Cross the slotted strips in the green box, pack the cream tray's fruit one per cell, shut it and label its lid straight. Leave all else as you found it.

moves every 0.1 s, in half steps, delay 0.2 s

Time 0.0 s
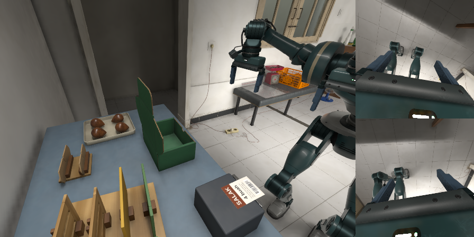C532 R572570425500600500440501580110e603519494 L617566357500600500440500580110e662522299

hold
R500496500 L500496500
R500484500e500484500 L500484500e500484500
R500468500e500468500 L500468500e500468500
R500456500e500456500 L500456500e500458500
R500448500e501452498 L500448500e502454501
R500452500e501454498 L500452500e502456501
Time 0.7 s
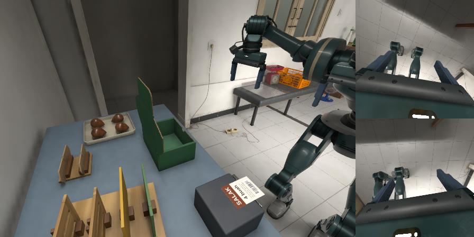C532 R572563425500600500440501580110e604513494 L617559357500600500440500580110e662516299

R500460500e500460500 L500460500e500460500
R500460500e500460500 L500460500e500460500
R500462500e500460500 L500460500e500460500
R500462500e500462500 L500462500e500460500
R500462500e500462500 L500462500e500462500
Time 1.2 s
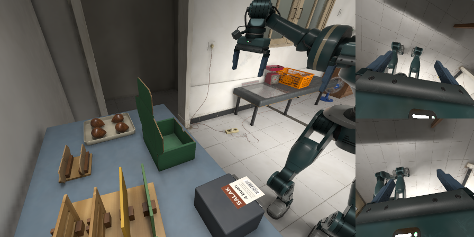C532 R572552425500600500440501580110e604504493 L617548357500600500440500580110e662507299

R500462500e500462500 L500462500e500462500
R500468500e499466502 L500470500e498464499
R500482500e496476502 L500484500e499474497
Le499490497
hold
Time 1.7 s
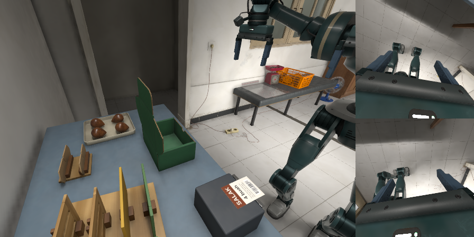C532 R572543425500600500440501580110e603492494 L617539357500600500440500580110e662495299

hold
hold
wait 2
B501497501
R500500500 B502494502
B504491504
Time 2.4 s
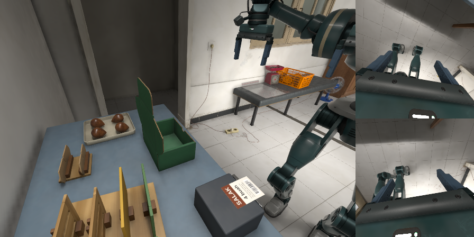C532 R572543425500600500440501580110e603492494 L617539357500600500440500580110e662495299

B505489505
B505487506
B506484507
B507481508
B509479509
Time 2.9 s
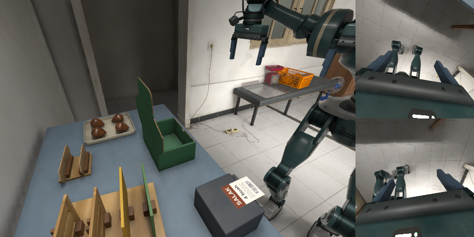C532 R566543426500600500439500579110e595492496 L612539359500600500439500579110e658495302

B510477510
B510474511
B511472512
B512470512
B513469513
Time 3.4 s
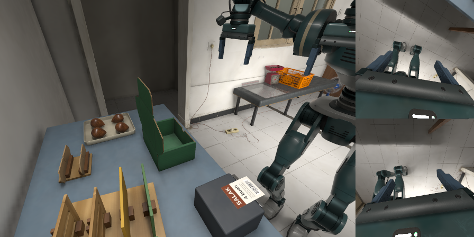C532 R554543429500600500436500577110e579492499 L602539363500600500436500577110e650495308

B513467514
B514466515
B515465515
B515463516
B515462516
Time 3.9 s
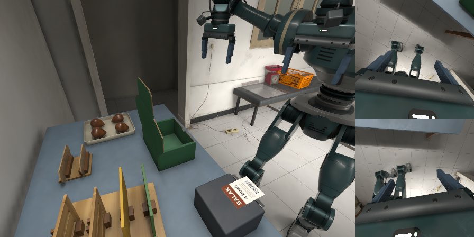C532 R538543431500600500432501574110e562492502 L590539367500600500432500573110e640495314

B516461516
B516461517
B516461517
B516461517
B517460517
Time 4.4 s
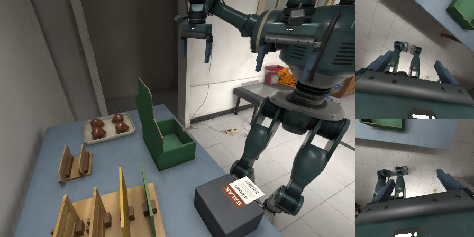C532 R517543432500600500428501569110e537492505 L572539372500600500428500569110e626495322

B517460517
B516461517
B516461516
B515462516
B515463516
